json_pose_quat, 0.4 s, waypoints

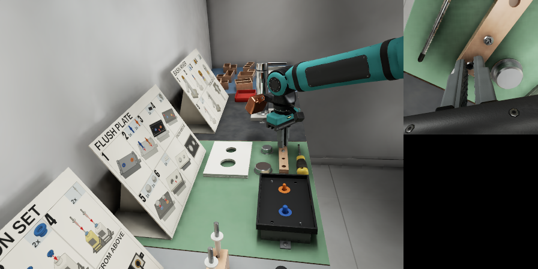R 414 -673 30, 0 0 -100, 91 41 0, 10. Camera 772 186 552, -8 -89 -45, -98 15 -10
{"arm": {"position": [0.414, -0.673, 0.030], "rotation": [0.001, 0.544, 0.839, -0.002], "gripper": 0.010}}

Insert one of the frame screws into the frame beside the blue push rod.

{"arm": {"position": [0.420, -0.662, 0.056], "rotation": [0.002, 0.544, 0.839, 0.002], "gripper": 0.000}}
